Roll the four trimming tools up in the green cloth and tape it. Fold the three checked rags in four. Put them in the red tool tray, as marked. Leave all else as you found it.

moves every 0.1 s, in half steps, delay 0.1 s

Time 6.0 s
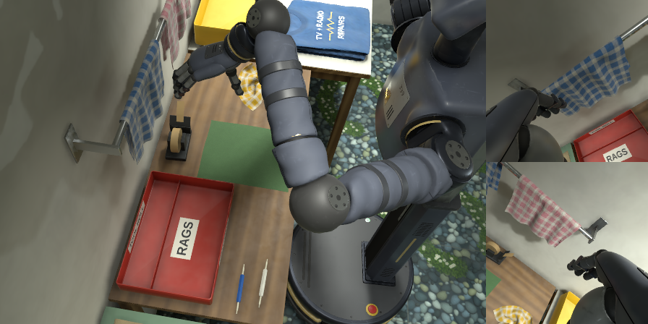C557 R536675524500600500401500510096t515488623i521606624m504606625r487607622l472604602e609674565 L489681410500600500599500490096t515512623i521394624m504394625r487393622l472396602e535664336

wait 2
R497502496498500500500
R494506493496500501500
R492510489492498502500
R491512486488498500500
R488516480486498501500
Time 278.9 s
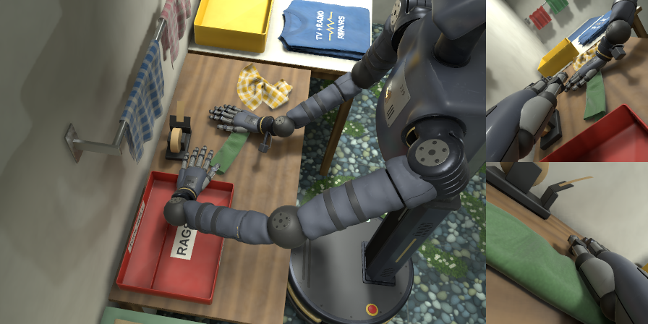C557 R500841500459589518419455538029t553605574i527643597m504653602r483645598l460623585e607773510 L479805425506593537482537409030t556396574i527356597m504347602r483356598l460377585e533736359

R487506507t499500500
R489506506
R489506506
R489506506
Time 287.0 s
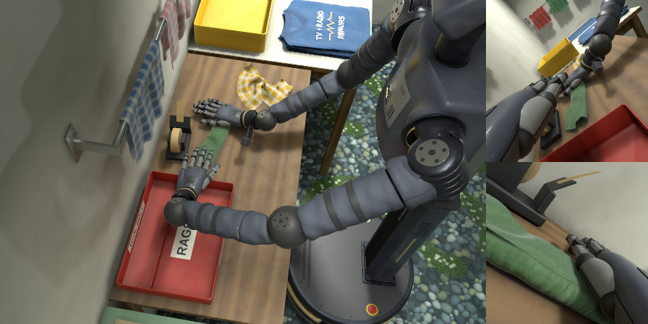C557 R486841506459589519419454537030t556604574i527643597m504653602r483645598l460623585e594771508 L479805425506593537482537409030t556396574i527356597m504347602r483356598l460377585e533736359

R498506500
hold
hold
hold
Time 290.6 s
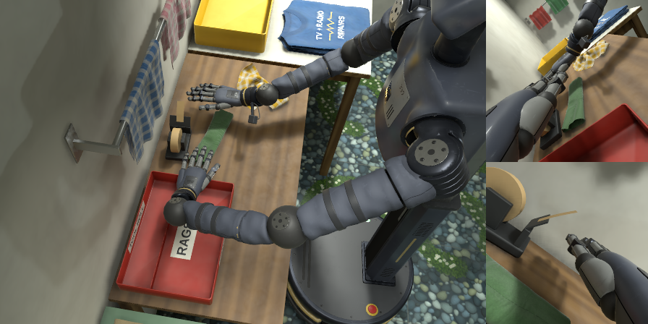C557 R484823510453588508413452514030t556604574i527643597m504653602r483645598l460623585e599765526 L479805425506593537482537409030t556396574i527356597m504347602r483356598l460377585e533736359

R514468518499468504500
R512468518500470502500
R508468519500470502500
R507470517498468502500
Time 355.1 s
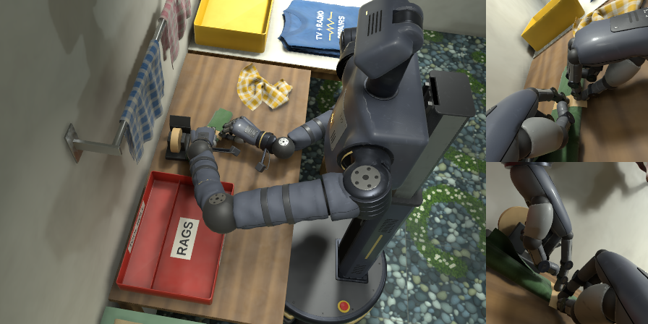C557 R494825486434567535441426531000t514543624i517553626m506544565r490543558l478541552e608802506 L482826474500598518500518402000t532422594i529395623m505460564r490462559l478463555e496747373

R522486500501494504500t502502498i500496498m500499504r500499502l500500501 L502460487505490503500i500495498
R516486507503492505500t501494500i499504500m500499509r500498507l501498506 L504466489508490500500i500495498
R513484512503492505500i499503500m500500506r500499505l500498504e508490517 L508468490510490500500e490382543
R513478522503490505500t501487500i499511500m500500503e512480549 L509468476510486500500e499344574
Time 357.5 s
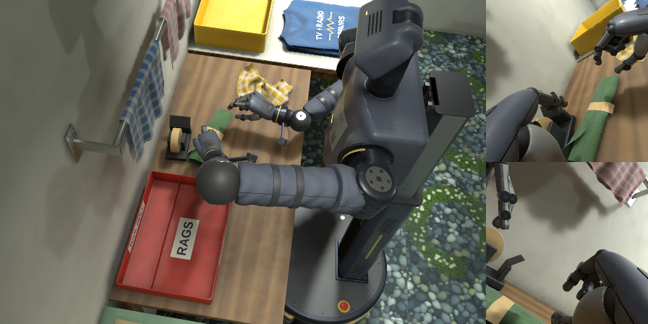C557 R503811500422558525445418518018t515524624i515570625m506544575r490540566l478539559e618788532 L485806457490593534525536410096t516511623i523394624m506395625r490461565l479462558e495707370

Rt500499500i500502500 Ll500499501
Rt500492502i501510502m499501507 Lr500499501
Rt500480502i503522502m498509530
Rt501471500i503528499m498537546
Rt501473497i506521498m500552540
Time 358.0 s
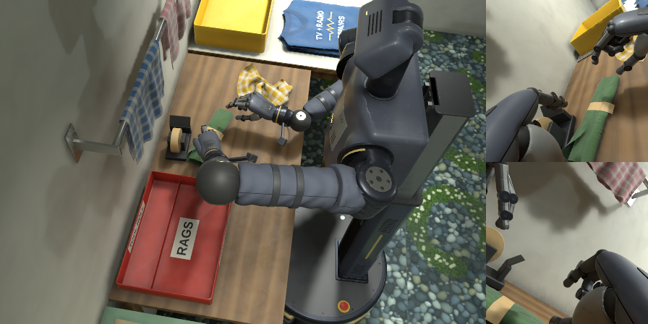C557 R503811500422558525445418518041t514510626i517587628m505547596r490540566l478539559e618788532 L485806457490593534525536410096t515512623i523394624m506393625r490460566l479461559e495707370

Ri506514497m502546519
Rt500492498m502530503
hold
hold
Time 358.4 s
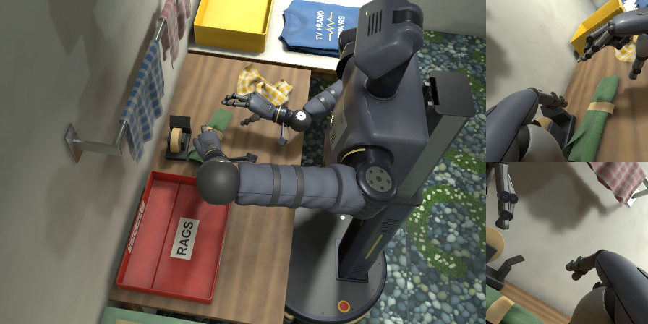C557 R503811500422558525445418518096t515489623i523603625m506599626r490540566l478539559e618788532 L485806457490593534525536410096t515512623i523394624m506393625r490460566l479461559e495707370

Rm500502500
R500498500 Li500501500m500501500
R500494502500500502500 L502496498504498501500e500506488
R502488508501498506500t500501500i500501499m500499500 L505490495509494504500t500499501i500501501m500502500e499514476
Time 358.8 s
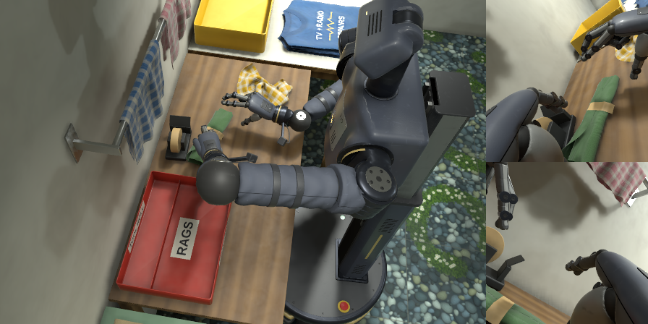C557 R503810500422557525445418518096t515488623i523603625m506606625r490540566l478539559e618788532 L485806457489593534526536410096t515512623i523395624m506394625r490460566l479461559e495707370

R502482512502494510500 L511482492515492505500i500502501m500501500e501522463
R503476516503492514500t500504501i500499500m500497500 L514476491520490506500t500498500i500503501e503530446
R502470520501490516500t500502501i501502499 L516474491524486509500t500498501i500502501m500502500e504544442
R502466522502490518500t500503501i501502499m500497500 L514470491527484511500t500497501i500502501m500503500e508552437
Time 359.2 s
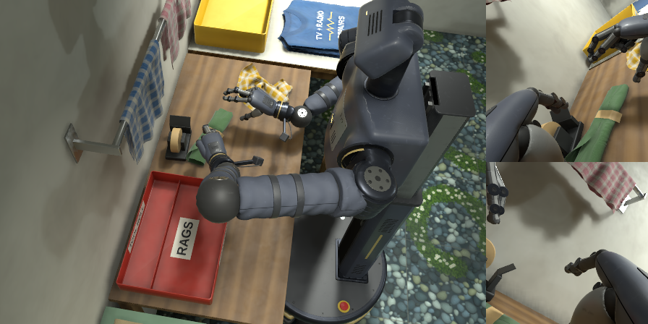C557 R503805503416549521453413514095t515491624i523598627m506604625r490540566l478539559e617783538 L487801456481587546530550419096t515510624i523397625m506395625r490460566l479461559e495714359

R502466522502490518500 L514470491526486509500m500503500e512560438
R500468522504490518500t500503501i500504499 L514472491526486509500t500497501i500501500m500501500e514564440
R499466523504490518500t500507501i500503499m500497500r500500499l501500499 L511470492527484511500t500493501i500501500m500502500r500500499e518566447
R500466520502490518500t500503500i500501499m500496500r500501500l501500500 L509470494527484511500t500497500i500503500m500504500r499500500e521572455
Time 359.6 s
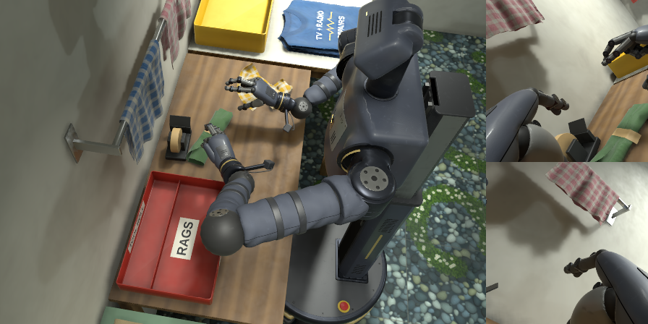C557 R503797507409538515463407509091t515495625i524600626m506601625r490540566l478539559e616777546 L489794455469575559534567434092t516506625i523399626m506398625r490460566l479461559e498727347

R500468520502490518500m500497500 L509470496528486509500t500498500i500501500m500503500e524572458
R498468521504490518500t500500499i500497499m500497500 L509472496528486509500i500501500m500502500r500500501e523568471
R498468519504490520500t500503500i500499500m500497500 L505472497527484511500t499499500m500501500
R498468519502490520500t500502500i500499500r500499500 L504472497527484511500t500494501i500503500m500503500r500500498l500500499
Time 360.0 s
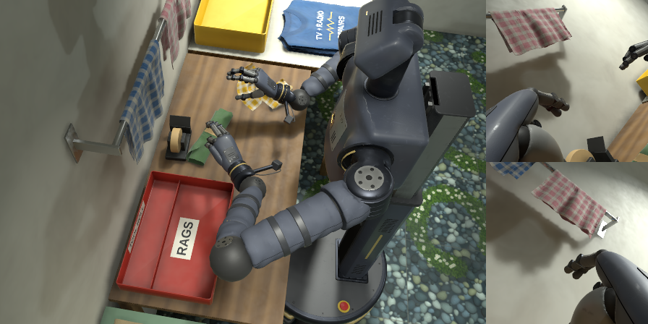C557 R503790511404526510474404505086t515497624i524597625m506598625r490541566l479539559e614772550 L490788454459561567536579450088t516504625i523401626m506401625r490460566l479461559e502738341

R498468519502490518500t500503500i500498500m500498500 L504472499525486513500t499500500i500502500m500501500r500500499l500500501
R495468517502492520500t500507501i500496500m500496500r500500498l500500498 L504472501522488518500t500498500m500502500l501500500
R493470516504492522500t499500500i500499500m500499500r499500500l500499500 L503472504519490523500t500502499i501501500m500503500r500500501l500500501
R491470516504492522500t500504500i500499500m500497500r500500499 L499472504517490525500t500499499i501503499m500504500e500526520
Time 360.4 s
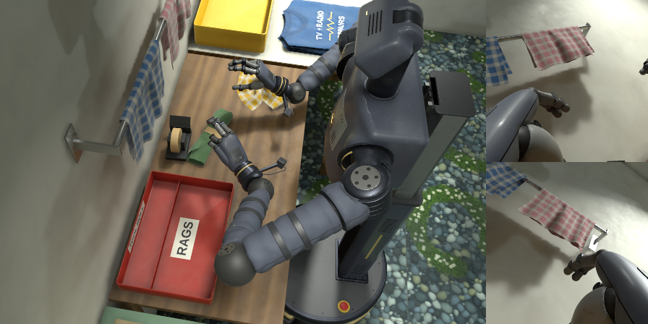C557 R502782515401510502490401502077t515502625i523595626m506594625r490540565l479539558e610768555 L491780454444541572528591469082t515501625i523403626m506404625r490460565l479461559e504748342

R491470516504492520500t500499499i500498500m500499500r500500501l500500501 L495474507517490525500t500498499e497524525
R489472515504492520500i500499500m500498500 L496474509518490527500t500496500i500504500m500503500e497526527
R487472515504492522500t500505500i500496500m500495500r500500499l500501499 L494474509518490527500t500496500m500503500l501500499e497524527
R485470515502494522500t500501500i500499500m501500500r500500501l500500501 L492474512518490527500i500503500l501500500
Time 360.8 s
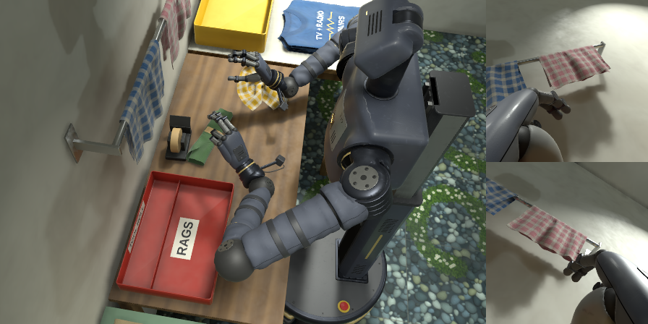C557 R499776518400495496505400498074t515503624i523593626m506591625r490540566l479539559e607767556 L489773456433520571512598483075t515498624i524408625m506408625r490460566l478461560e504753347

R484470513502494522500t500506500i500498500m500498500r500500499l501500500 L490474512515490525500t500497500i500502500
R482472514504492522500t499500500i500498500m500499500r500500501l500500501 L488474513515490525500i500502500m500502500
R480472514504492522500t500503500i500499500m500498500 L487472515515492525500t500496500
R481470516504492522500t500507500i500497500m500496500r500500498l500500498 L485474515517492525500t500498500i500503500m500502500
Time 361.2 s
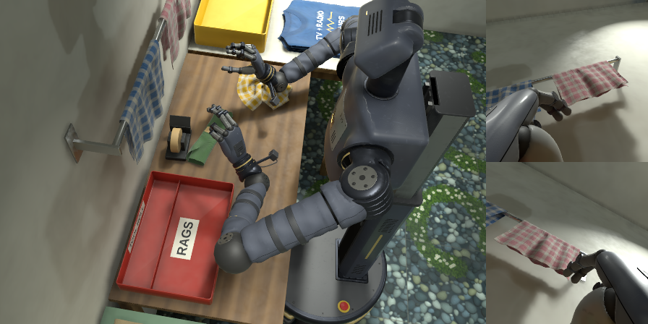C557 R496770520402481491519402496069t515506624i523591626m506589625r490540566l479539560e603768556 L487768458427501568496600494070t515495624i524410625m506410625r490460566l479461560e503757352

R478468515504492522500t500499500i500501500m500499500r500501500l501500500 L485472515518490527500t500497500i500502500m500502500
R478468515502492520500t500504500i500498500m500497500r500500499l501500500 L485472515518490527500i500502500m500502500e494510542
R477468515502492520500t500498500i500496500m500499500r500500501l500500501 L485472515515490525500t500496500e493504544
R477466515504494522500t500501500i500496500m500497500 L483470516513490526500t500498500i500502500m500502500
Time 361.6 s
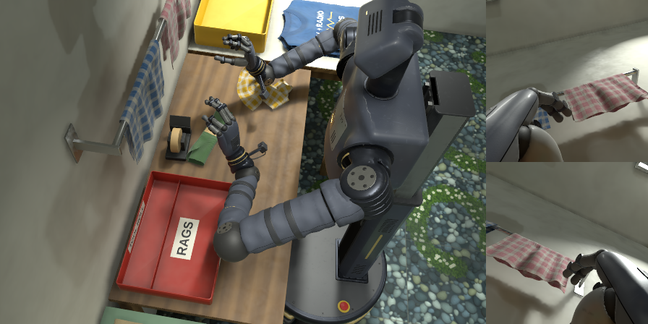C557 R491761524408465484536407496062t515510624i523588626m506586625r490540565l479539559e595772556 L483760461424476561474596506064t515492624i524413625m506413625r490460566l479461560e502760362

R475464515505494524500i500496500 L481470516510492529500t500497500
R475462515505494524500t500504500i501500500 L478468515508492529500t500493500i500504500m500504500r500500498l500500498
R471462516505496524500t500502500i500499500m500498500 L475466515504492530500t499500500i500501500m500501500r500500501l500500499
R467460517505496524500t500504500i500496500m500495500 L471466516502492532500t500496500i500503500m500503500r500499500
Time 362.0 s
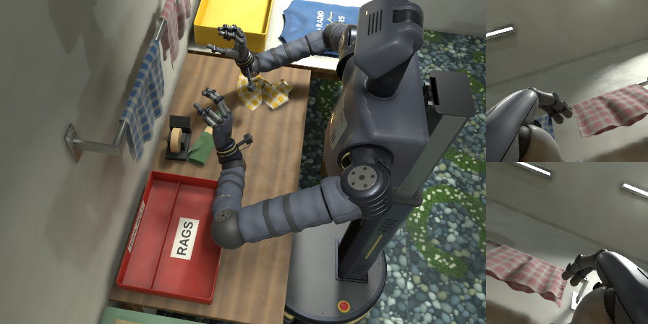C557 R486753527416450479552415494058t515512625i524586626m506584625r490540566l479539559e586775554 L479753465428457554454588509056t515487624i524416625m506416625r490460565l479461559e501759369

R465460517505496525500m500496500 L467466517502494532500t500499500r500500501l500500501e493492528
R464460515505496524500t500503500i500496500m500496500 L467468519502494530500t500497500i500505500m500505500e497498527
R466464513504498520500t500501500i500500499m500499500 L469472517501494526500t500501500i500501500m501500500
R472470512503498516500t500505500i500498500m500497500r500500499l500500499 L476476513502496520500t500495500i500502500m500502500r500500499
